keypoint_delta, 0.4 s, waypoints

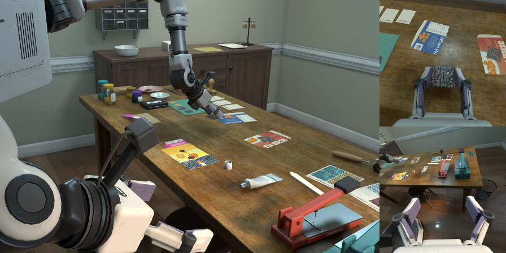R -10 266 401, 61 43 66, 67 16 -72, 96. L 104 441 1349, 56 70 45, 62 1 -79, 50. Camera 510, 1 35 94, 100 -2 0

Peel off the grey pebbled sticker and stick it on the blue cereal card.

R500500500500500500500500500 L559511578493499513501501496
